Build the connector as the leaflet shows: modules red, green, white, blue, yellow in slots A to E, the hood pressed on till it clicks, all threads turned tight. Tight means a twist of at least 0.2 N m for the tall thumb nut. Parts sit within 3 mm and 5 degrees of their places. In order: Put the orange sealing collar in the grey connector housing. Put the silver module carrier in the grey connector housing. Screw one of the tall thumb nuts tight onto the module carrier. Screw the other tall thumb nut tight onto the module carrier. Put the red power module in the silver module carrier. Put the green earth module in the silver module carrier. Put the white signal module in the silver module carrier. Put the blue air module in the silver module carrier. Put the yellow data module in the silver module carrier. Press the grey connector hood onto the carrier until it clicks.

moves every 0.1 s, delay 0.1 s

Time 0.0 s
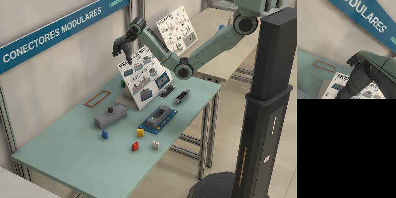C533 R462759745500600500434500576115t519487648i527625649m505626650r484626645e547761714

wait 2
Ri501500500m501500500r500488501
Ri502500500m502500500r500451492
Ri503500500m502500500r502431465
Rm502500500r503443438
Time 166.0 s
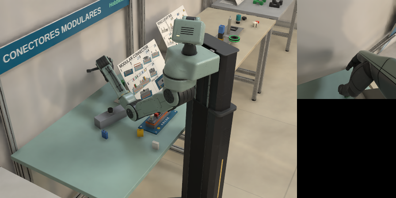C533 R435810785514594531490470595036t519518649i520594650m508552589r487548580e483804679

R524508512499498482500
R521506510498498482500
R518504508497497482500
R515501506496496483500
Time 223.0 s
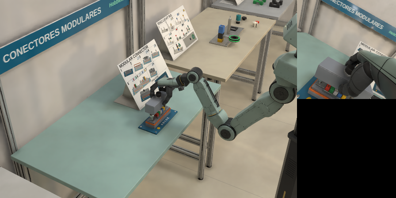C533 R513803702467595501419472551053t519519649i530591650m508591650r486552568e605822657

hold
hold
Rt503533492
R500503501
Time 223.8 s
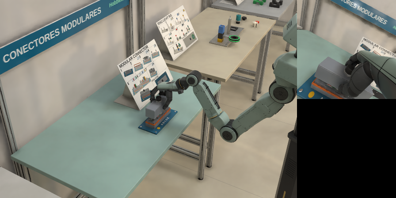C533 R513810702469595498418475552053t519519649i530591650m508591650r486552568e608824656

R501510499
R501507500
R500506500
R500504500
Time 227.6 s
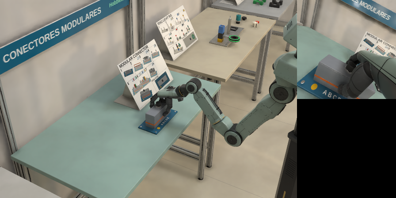C533 R513820702469595498418475552057t521518648i531595650m508594650r486552567e613827653

R500472500t500494500i500506500m500506500r500498503
R503460498t499490500i500509500m500509500r500497507
R509453495t499488500i500511500m500510500r500497508
R519455489t499490501i500511500m500511500r500499507
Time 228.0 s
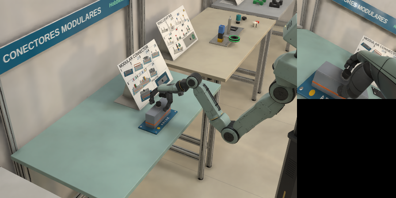C533 R513809701469595498418474552070t520512648i531601650m508600650r487550571e608824656

R526463483t500491501i500510500m500511500r500499505
R525473484t500495500i500506500m500506500
R519482488i500501500r500500502
R510491494
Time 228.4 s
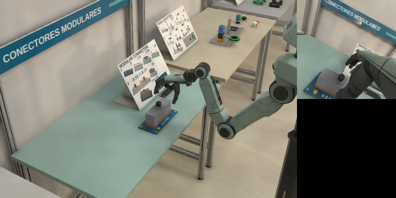C533 R523792695468595498419474552095t519500649i531614650m508613650r487548579e604820659

hold
hold
hold
hold
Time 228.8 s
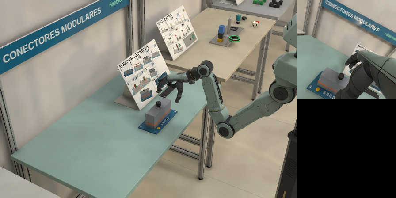C533 R525790694469595498418475552095t519499648i531613650m508613650r487549580e603819660

hold
hold
hold
hold
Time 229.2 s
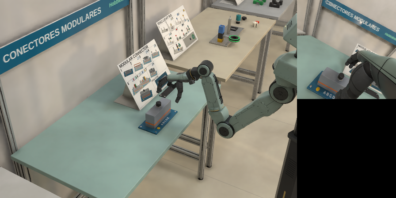C533 R525790694469595498418475552095t519499648i531613650m508613650r487549580e603819660

hold
hold
hold
hold
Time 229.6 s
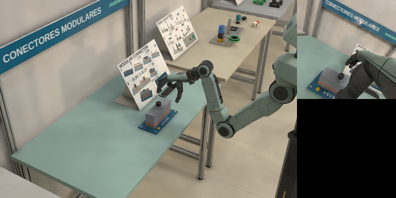C533 R525790694469595498418475552095t519499648i531613650m508613650r487549580e603819660

done
